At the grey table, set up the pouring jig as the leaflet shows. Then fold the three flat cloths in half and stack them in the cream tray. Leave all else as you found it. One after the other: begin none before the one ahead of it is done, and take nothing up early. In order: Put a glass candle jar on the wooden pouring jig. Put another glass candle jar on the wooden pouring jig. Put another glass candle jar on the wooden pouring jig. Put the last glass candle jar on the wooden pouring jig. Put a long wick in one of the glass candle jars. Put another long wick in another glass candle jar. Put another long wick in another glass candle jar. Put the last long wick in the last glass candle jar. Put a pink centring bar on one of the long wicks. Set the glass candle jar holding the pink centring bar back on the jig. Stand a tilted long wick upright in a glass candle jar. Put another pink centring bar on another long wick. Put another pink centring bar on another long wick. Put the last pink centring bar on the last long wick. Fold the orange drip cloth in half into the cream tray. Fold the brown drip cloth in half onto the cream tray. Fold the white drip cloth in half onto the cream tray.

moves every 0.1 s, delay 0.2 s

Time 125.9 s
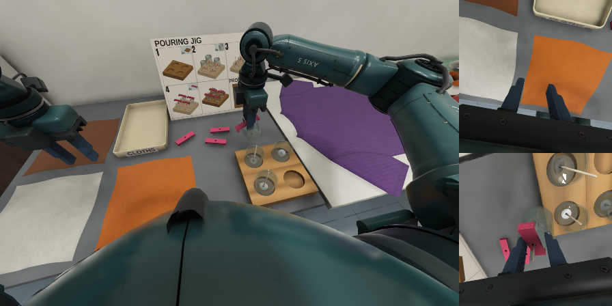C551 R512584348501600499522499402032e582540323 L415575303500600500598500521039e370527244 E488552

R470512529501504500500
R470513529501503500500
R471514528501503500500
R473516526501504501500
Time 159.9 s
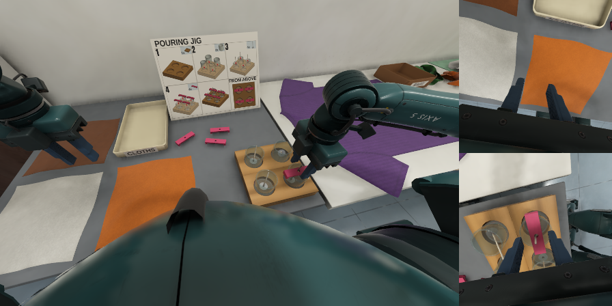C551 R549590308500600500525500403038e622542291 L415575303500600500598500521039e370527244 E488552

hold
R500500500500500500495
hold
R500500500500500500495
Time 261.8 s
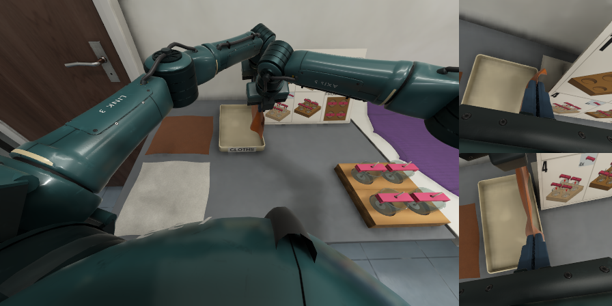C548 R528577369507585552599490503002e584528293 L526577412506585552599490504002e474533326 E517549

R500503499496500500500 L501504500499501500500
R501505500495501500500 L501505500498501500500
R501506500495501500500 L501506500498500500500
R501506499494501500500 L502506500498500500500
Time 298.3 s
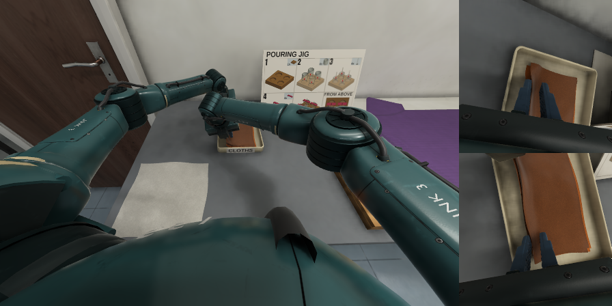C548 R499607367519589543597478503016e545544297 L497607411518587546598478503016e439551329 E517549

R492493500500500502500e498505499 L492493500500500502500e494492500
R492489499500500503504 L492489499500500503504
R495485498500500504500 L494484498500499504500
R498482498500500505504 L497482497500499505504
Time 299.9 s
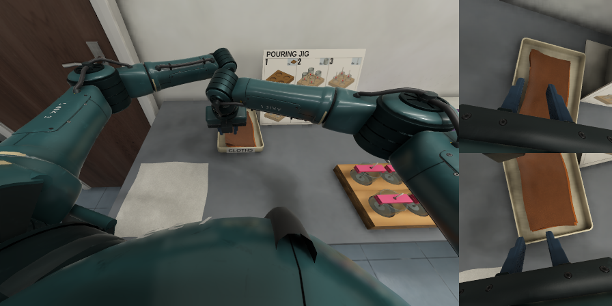C548 R500589351504591541600495502040e567537297 L498589395502588547600496503039e434538329 E517549

R506500482500500501500 L506500481
R507500482499501501504 L507500482500500501500
R506500481 L507500482
R506500481499500501500 L507500481499501501503
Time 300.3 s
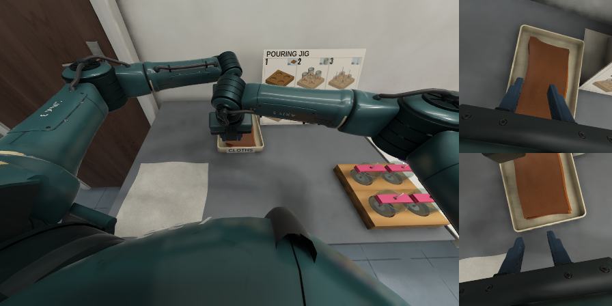C548 R502589343502591541600497502044e574537296 L501589387502588548600497502043e433538329 E517549

R506500482 L507500481
R506500481500500501504 L507500481500500501500
R506500481500501501500 L507500481
R506500482 L507500482500500501504
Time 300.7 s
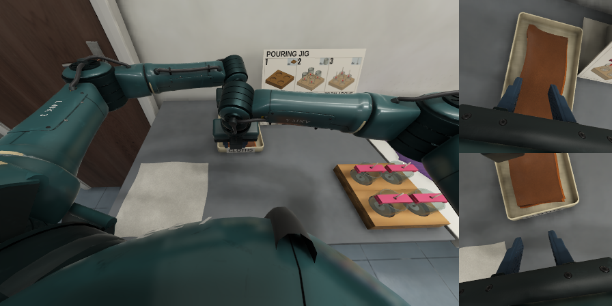C548 R505589335501592540600498502048e579537295 L505589379501588547600498502046e434538329 E517549

R505500484 L506500484
R505499487499500501500 L505500486500501501500
R504500490 L503500490
R502500493500500500503e503505500 L503500493
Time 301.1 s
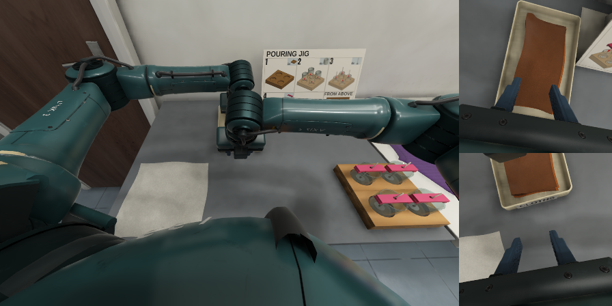C548 R508589327501591540600499501048e583537294 L507589371500588548600499502050e435538330 E517549

Re501504500
R500500499
hold
hold
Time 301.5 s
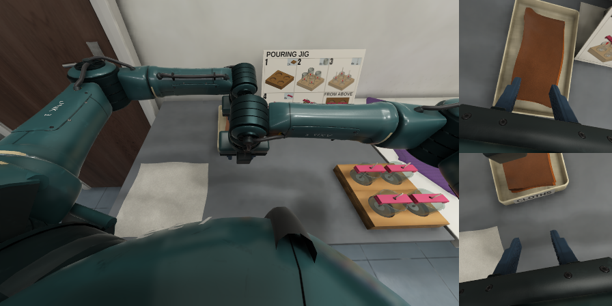C548 R509589325500592540600500501051e584538294 L508589369500588548600500501050e435538330 E517549

L500500499
hold
hold
hold
B498502500
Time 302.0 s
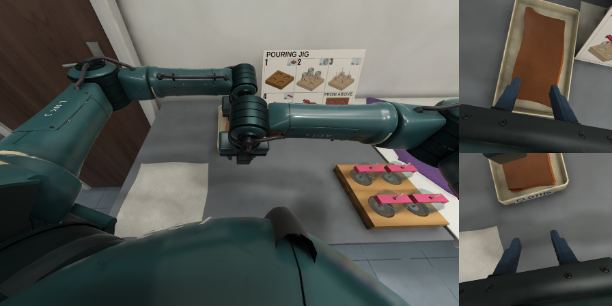C548 R509589325500592540600499501051e584538294 L508589369500588548600500501050e435538330 E517549

B493506500
B486511500
B478517500
B471523500
B466528501
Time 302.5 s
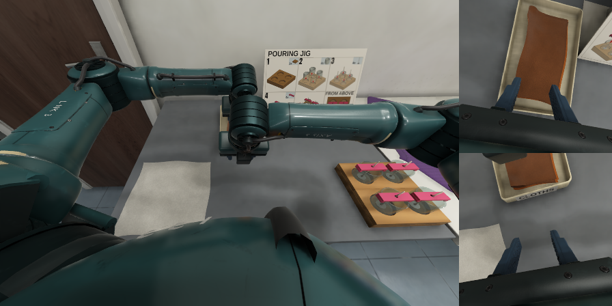C548 R509589325500592540600500501051e582538292 L508590369499588547600500501050e434538328 E517549

B462531501
B459533500
B457535500
B456535500
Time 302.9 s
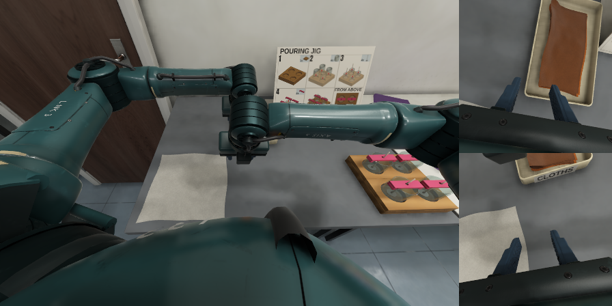C548 R509589325500592540600499501051e581538292 L508590369500588547600500501050e433538328 E517549

B458534500
B460532500
B464529501
B468526501
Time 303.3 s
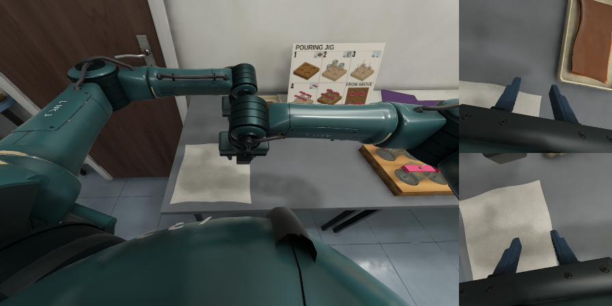C548 R509589325500592540600499501051e582538292 L508589369500588548600500501050e433538328 E517549

B474521500
B481515500
B488510500
hold
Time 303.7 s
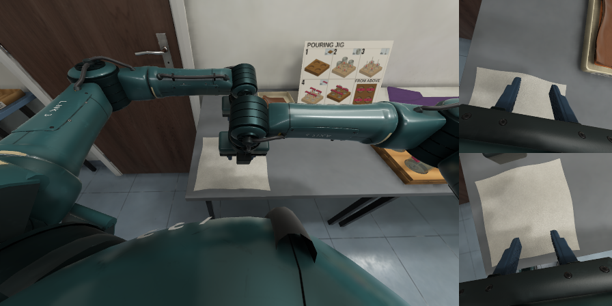C548 R509589325500592540600499501051e583538293 L509589369500588548600500501050e435538329 E517549

hold
hold
hold
hold
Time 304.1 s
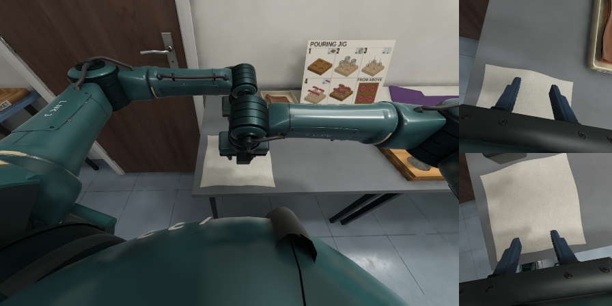C548 R509589325500592540600499501051e584538293 L508589369500588548600500501050e435538330 E517549

R499504500 L499504500
R499509500 L499509500
R498514500 L498514500
R498518499 L498518499
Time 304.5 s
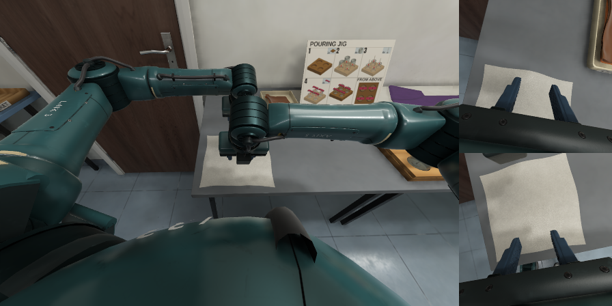C548 R508591325500592540600499501051e583539294 L508591369499588547600500501050e435539330 E517549

R497522499 L498522499500501500500
R497524499500500501500 L498523499
R498524499 L498524500
R499524499 L499524500
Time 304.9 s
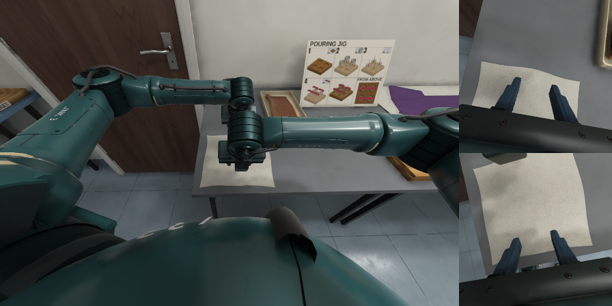C548 R507599325500592540600499501051e582544294 L507599368500588548600500500050e434544329 E517549

R499521500 L500521500
R500517500 L500517500e503505500
R501513500 L500513500
R500509500 L500508500
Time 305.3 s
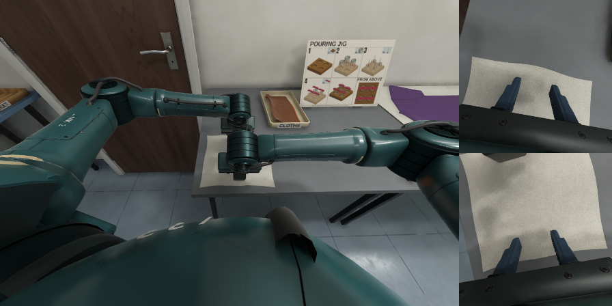C548 R507609324500592540600500501051e582549293 L507609368500588547600500500050e435548329 E517549

R500505500
L500501500
hold
L500500500499500500500
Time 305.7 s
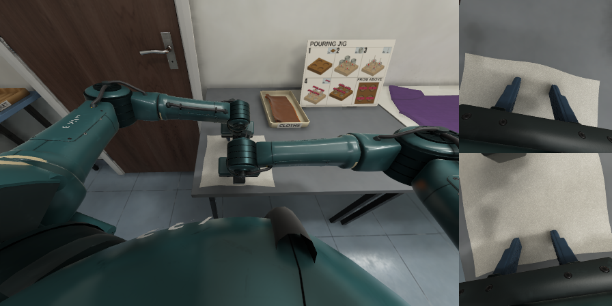C548 R507612324499592540600500501051e582550293 L507612368500588548600500500050e435549329 E517549

hold
hold
hold
hold
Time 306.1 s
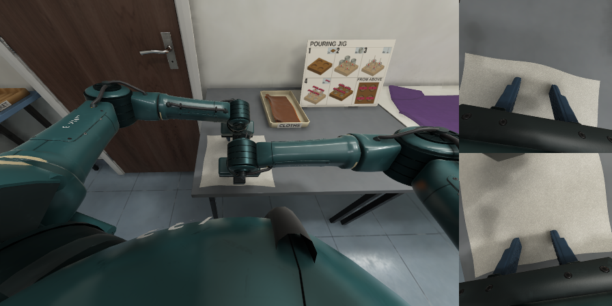C548 R507612324499592540600500501051e582550293 L507612368500588547600500500050e435549329 E517549

hold
R501500501
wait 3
L500501500
R500502500 L500502500
R500503500 L500504500
R500504500 L500504500
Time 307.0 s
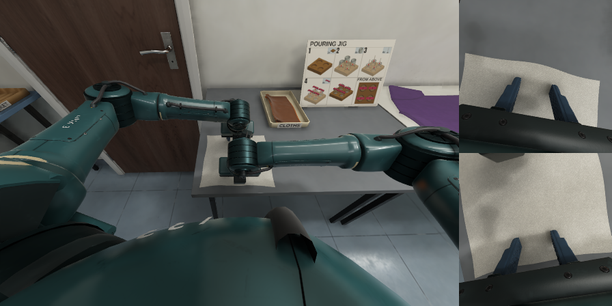C548 R507612325499592540600500501051e582550293 L507612368500588547600500500050e435549329 E517549

R500504500 L500504499
R500505500499500500497 L500503500
R500505500499500500509 L500504500
R500504500 L500505500
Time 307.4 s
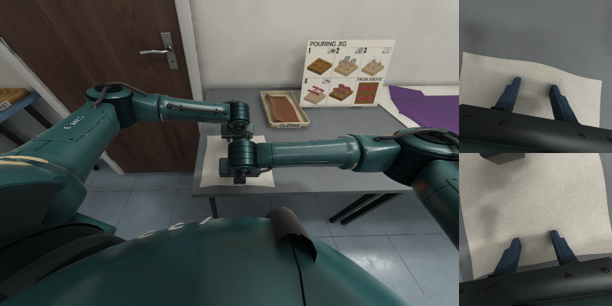C548 R507613325499591540600500501051e582551293 L507613369500588547600500500050e435550329 E517549

hold
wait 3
R500504500500500500494 L500505500499500499493
L500504500
hold
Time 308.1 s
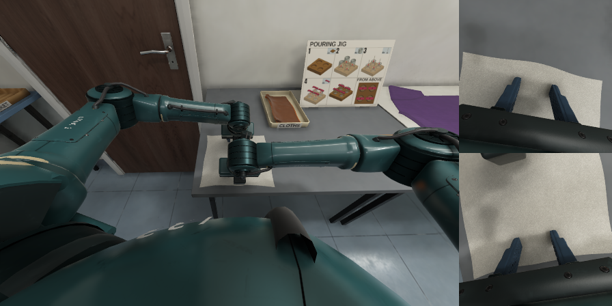C548 R507613325499592540600500501050e582551294 L507613369499588547600500500049e435550329 E517549

R501504500499500500497
R501503500499500500493 L501504499500500499494
hold
R501504500 L502504500499501500497
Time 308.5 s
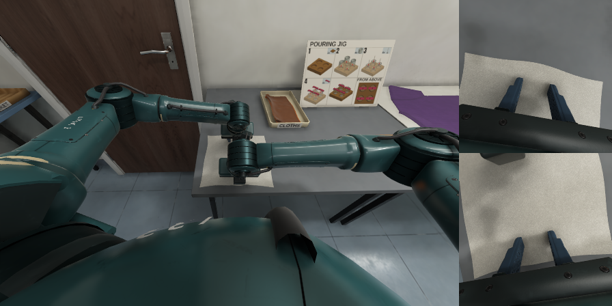C548 R507613325499591540600500501039e582551293 L507613369499588547600500501039e435550329 E517549

hold
R501504500499501500493 L501503499499500499496
L501503499
L500504500500500499497
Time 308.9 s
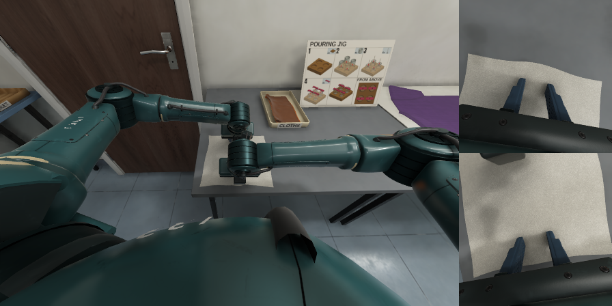C548 R507613325499591540600500501034e582551293 L507613369500588547600501500032e435550329 E517549

hold
R500504500500500500493 L501504500499500500496
hold
L501504499499500500497
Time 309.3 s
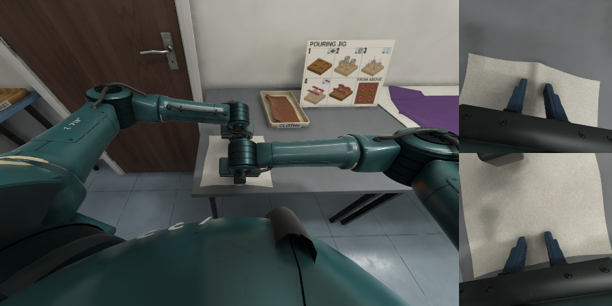C548 R507613325500592540600500500028e582551293 L507613369500588548600500500027e435550329 E517549

hold
R500504499499499499494 L501504500499500499495
hold
R501504500499500500500
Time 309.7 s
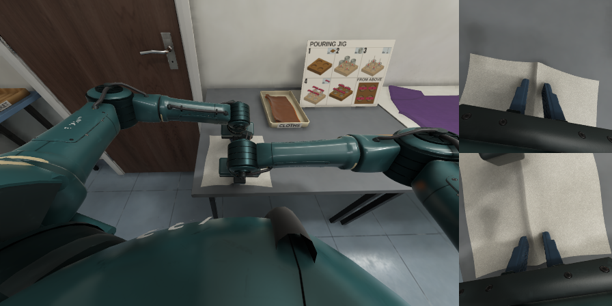C548 R507613325500591541600500500022e582551294 L507613369499588547600500501020e435550329 E517549

R501504500499500500497
hold
hold
R501505499499500500496 L500504500500501500494
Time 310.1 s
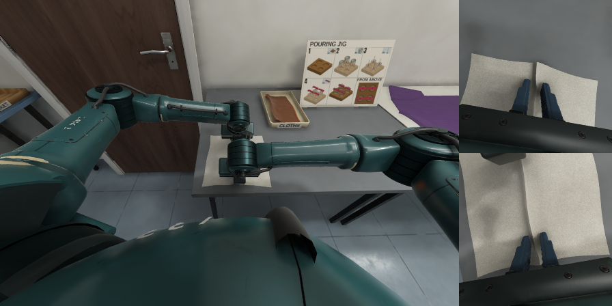C548 R507613325500591540600500501018e582551294 L507613369500588547600500501019e435550329 E517549

hold
R501504500
hold
R501504500499500500493 L501503500499500500493
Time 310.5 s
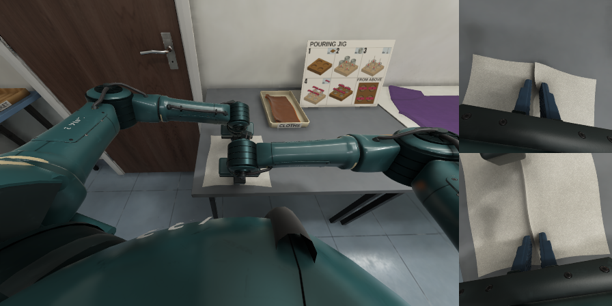C548 R507613325499592540600500501014e582551293 L507613369500588548600500500014e435550329 E517549

R501504500500500500493 L501504500499500500493
L500504500
R501504499499501499495 L499504500500500500495
hold
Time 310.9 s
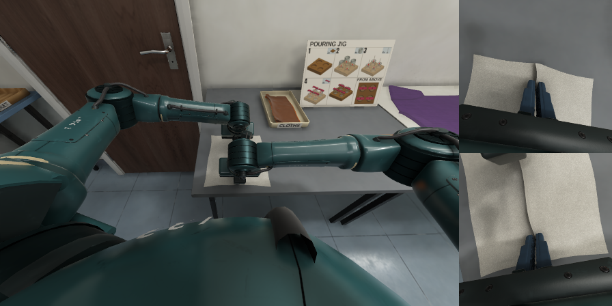C548 R507613325499591541600501501005e582551293 L507613369500588547600500500005e435550329 E517549

R500505500499500500500 L499504500
hold
R501504500
hold
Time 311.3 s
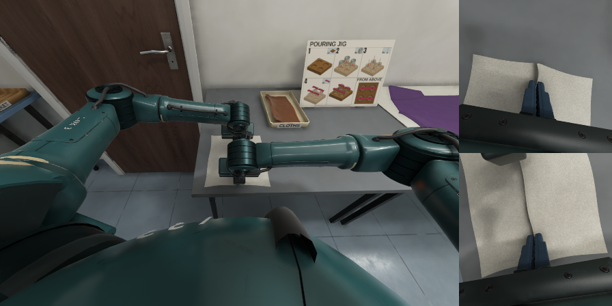C548 R507613325500592540600500500002e582551293 L507613369500588548600500500002e435550329 E517549

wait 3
R500501500 L499501500
R500497500 L499497500
R500492500 L499492500
R500486500 L499486500
R500483500 L500483500
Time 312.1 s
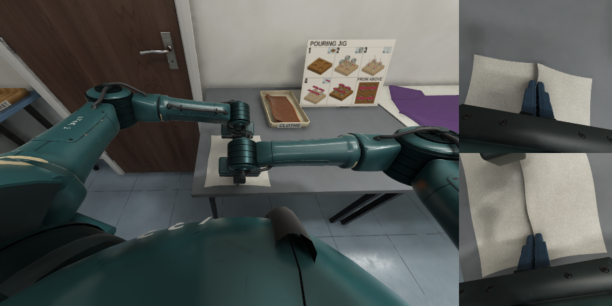C548 R507611325500592540600500500002e582549293 L507611368500588547600500500002e435549329 E517549

R500483500 L500482501
R500483500 L500482500499499500500
R500482500 L500482500
R500482500 L500482500500500500500
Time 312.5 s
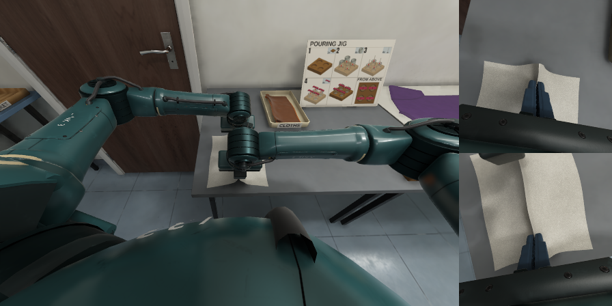C548 R507604325500592540600500500002e582545294 L507604368500588547600500500002e434546329 E517549

R500482500 L500482500
R500482500 L500482500e501487501
R500481500 L500482501e501487501
R500482500 L500482501
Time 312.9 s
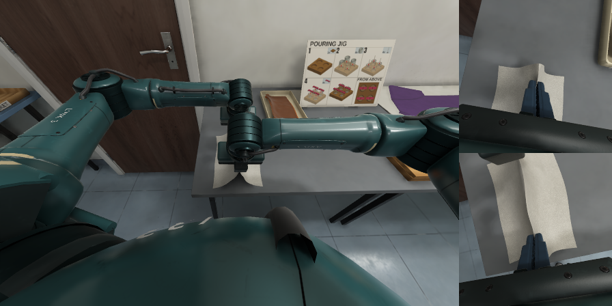C548 R507595325500592540600500500002e583541294 L507596368500588547600500500002e434542329 E517549

R500482500 L500482501
R500482501 L500482501
R501482502 L501482502
R501483503 L501482503
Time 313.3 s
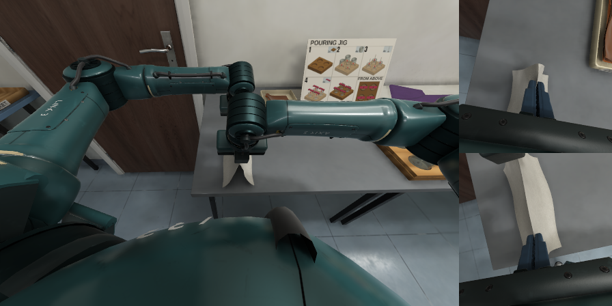C548 R507586325500592540600500500002e583536294 L507587369500588547600500500002e434537329 E517549

R502483503 L502482503
R502483503 L502483503
R502483504 L503483504
R502485504 L503485504
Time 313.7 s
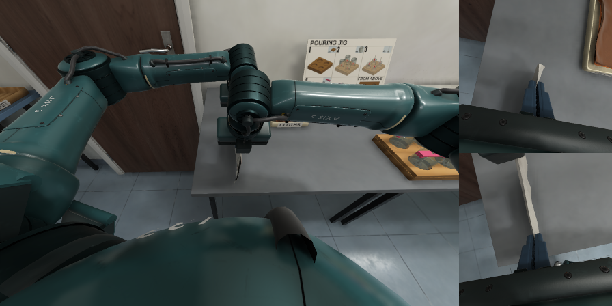C548 R508579326500592540600500500002e583532293 L508579370500588547600500500002e435534329 E517549

R502487503 L502488503
R501491502 L501491502
R501494502 L500493502
R501497501 L500496501
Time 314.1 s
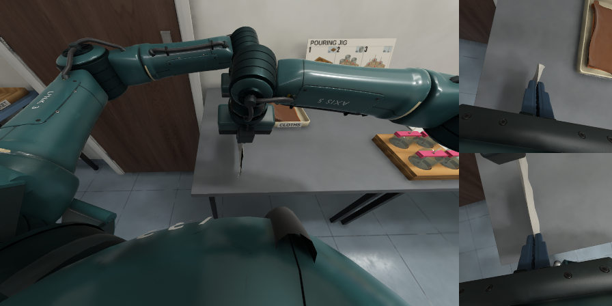C548 R509573327500592540600500500002e583529293 L508573371500588547600500500002e436531329 E517549

hold
R500500500
hold
hold
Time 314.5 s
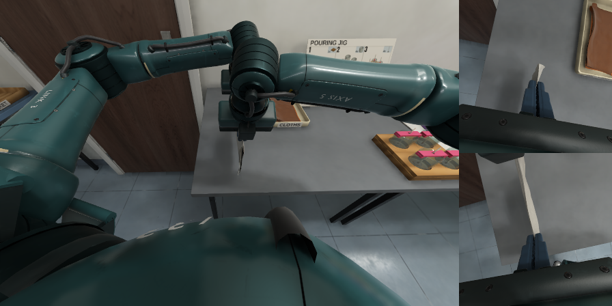C548 R509572328500592540600500500002e583529293 L508572371500588547600500500002e436531329 E517549

hold
hold
L501501501
hold
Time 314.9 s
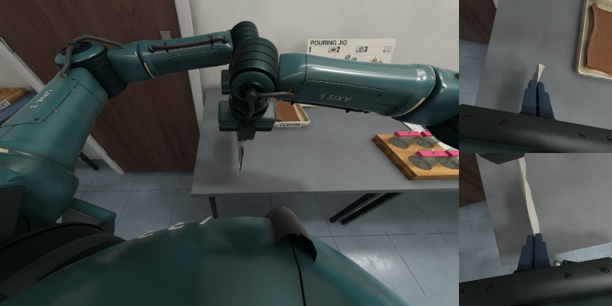C548 R509572328500592540600500500002e583529293 L509572371500588547600500500002e436531329 E517549

hold
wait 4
B503498500
B509493500
B516487500
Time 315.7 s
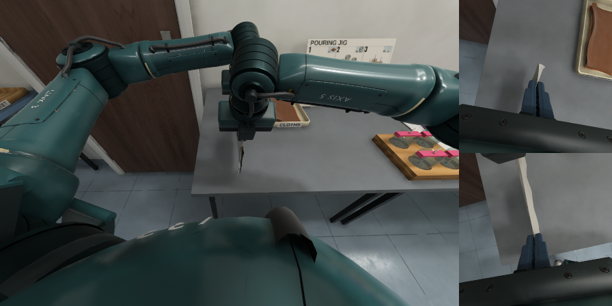C548 R509572328500592540600500500002e584529293 L509572372500588547600500500002e437531330 E517549

B523481500
B530476500
B535472500
B539468500
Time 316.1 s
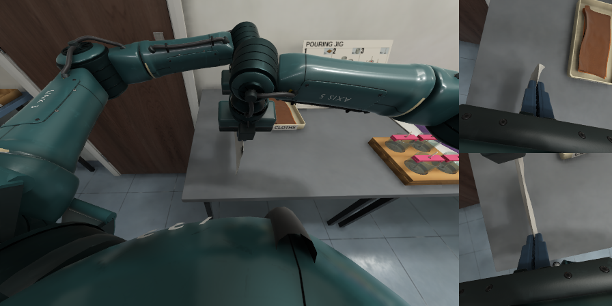C548 R509572328500592540600500500002e584529293 L509572372500588547600500500002e437531330 E517549

L500500500 B542466500
B544465500
B544465500
B542466500
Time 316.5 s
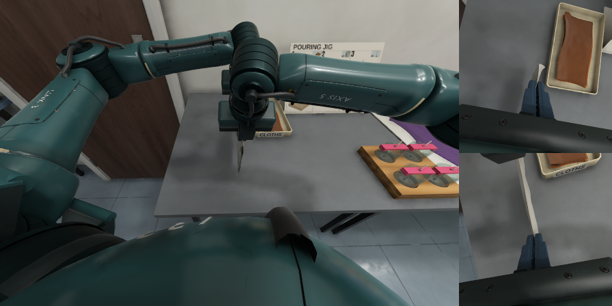C548 R509572328500592540600500500002e583529293 L509573372500588547600500500002e436531330 E517549

B539469500
B535471500
B530476500
B524481500
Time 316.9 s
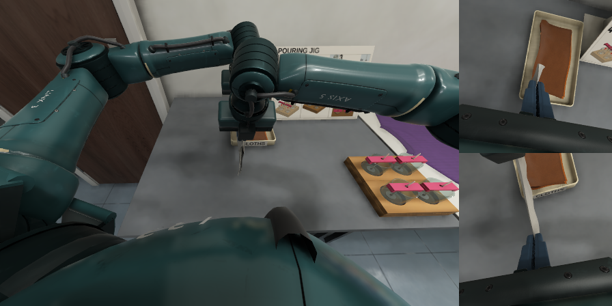C548 R509572328500592540600500500002e583529293 L509573371500589547600500500002e436531329 E517549

B518486500
B510492500
hold
hold
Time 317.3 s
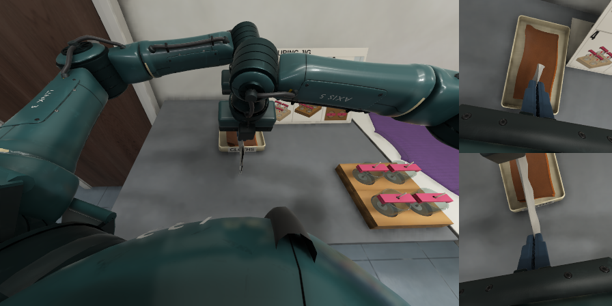C548 R509573328500592539600500500002e583529293 L509573371500589547600500500002e436531329 E517549

hold
hold
hold
hold
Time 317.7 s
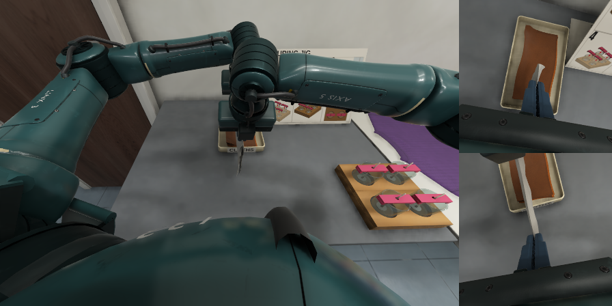C548 R509572328500592540600500500002e583529293 L509573372500588547600500500002e436531329 E517549

hold
R502500504 L502500504
R503500508 L503500508
R505501512500500499500 L505500512500500499500
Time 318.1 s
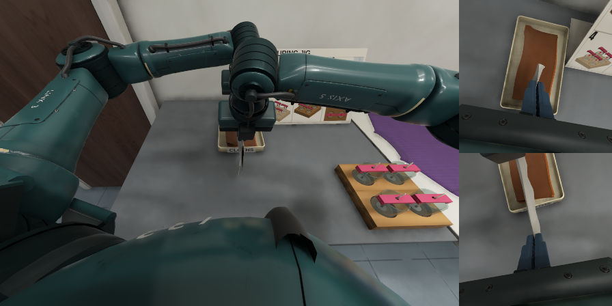C548 R509572328500592540600500500002e584529293 L509572372500588547600500500002e437531330 E517549

R507500515 L506500515
R508500518500499499500 L507500518501499499500
R509500520500499499500 L508500520501499499500
R509500520 L508500521501500499500
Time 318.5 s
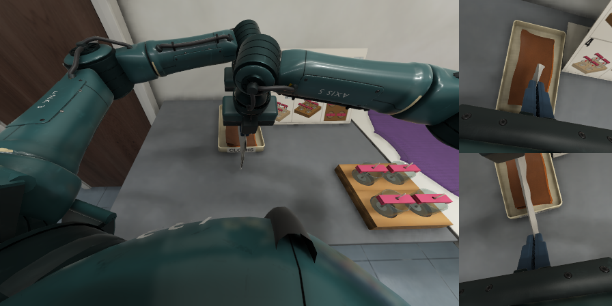C548 R512572335501592539600499501002e584529293 L511573379501588547600499501002e440532330 E517549

R509500520501500499500 L508500521501500498500
R509501521501499498500 L508500521
R509500521 L508500520500499499500
R509500520 L509500521501499499500
